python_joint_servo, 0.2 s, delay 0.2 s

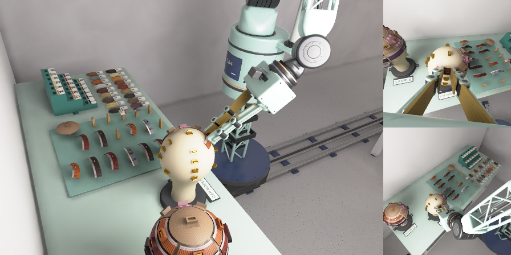R joints -59 46 114 100 -42 -30, 605 527 275, 63 -22 -74, -33 -95 0, 21. Torso joints 227. Camera 1039 1068 788, -44 -68 -59, -87 49 8
arm.servo_j([-1.028, 0.806, 1.992, 1.749, -0.725, -0.516])
arm.gripper.move(0.021)
torso.move(0.227)

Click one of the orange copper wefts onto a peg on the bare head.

arm.servo_j([-1.028, 0.807, 1.993, 1.746, -0.724, -0.512])
arm.gripper.move(0.036)
